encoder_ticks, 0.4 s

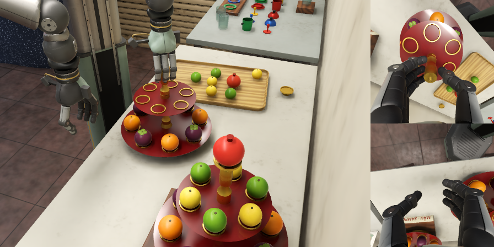R joints 99 55 -123 120 -65 -8 29, 419 -285 984, -1 0 -100, -54 84 1, 44, tips 0 -31 145, 23 29 146, 0 30 146, -23 29 146. L joints 98 10 -106 109 -73 2 167, 420 -5 1047, 0 0 -100, -93 36 0, 25, tips 0 21 145, 23 -19 147, 0 -22 148, -23 -17 147. Torso joints 885. Base. Camera 1198 -473 1585, -63 45 -63, 58 82 0
3173,2676,652,3410,1306,1961,2373,44,0,-31,145,23,29,146,0,30,146,-23,29,146,3160,2167,837,3290,1215,2073,3945,25,0,21,145,23,-19,147,0,-22,148,-23,-17,147,885,0,0,2048

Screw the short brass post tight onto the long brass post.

3172,2675,652,3410,1306,1961,2373,44,0,-31,145,23,29,146,0,31,146,-23,29,146,3160,2167,836,3292,1215,2072,3945,6,0,10,141,23,-13,145,0,-13,145,-23,-12,145,885,0,0,2048
